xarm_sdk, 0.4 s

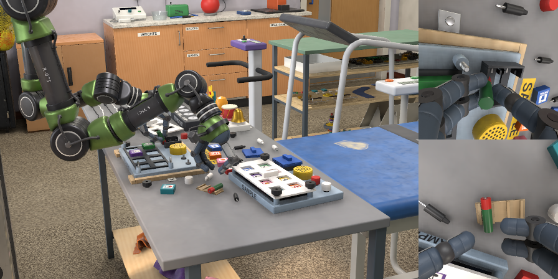R 490 -392 855, 0 0 -100, -54 84 0, 24, tips 0 -22 130, 12 20 130, -12 20 131. L 432 -20 858, 43 4 -90, 90 8 43, 4, tips 0 12 145, 12 -10 146, -12 -9 147. Base. Camera 69 -1721 1387, 28 91 -30, 95 -30 -3
right.set_servo_cartesian([490.5, -392.5, 854.6, -179.9, -0.2, -147.1])
right.set_gripper_position(164)
right.move_thumb(0.0, -21.6, 129.5)
right.move_index(11.5, 19.8, 130.4)
right.move_middle(-11.5, 19.8, 130.7)
left.set_servo_cartesian([432.4, -19.6, 858.2, 154.4, -0.3, 95.1])
left.set_gripper_position(28)
left.move_thumb(0.0, 11.7, 144.6)
left.move_index(11.5, -9.8, 146.1)
left.move_middle(-11.5, -9.4, 146.6)
base.move(0.0, 0.0, 0.0)

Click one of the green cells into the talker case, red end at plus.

right.set_servo_cartesian([490.4, -392.5, 854.7, -179.8, -0.2, -147.1])
right.set_gripper_position(166)
right.move_thumb(0.0, -21.4, 130.0)
right.move_index(11.5, 19.9, 130.3)
right.move_middle(-11.5, 19.9, 130.6)
left.set_servo_cartesian([433.0, -19.1, 861.7, 154.4, -0.2, 95.1])
left.set_gripper_position(0)
left.move_thumb(0.0, 6.7, 142.3)
left.move_index(11.5, -5.8, 144.1)
left.move_middle(-11.5, -6.2, 145.3)
base.move(-0.1, 0.1, 0.0)
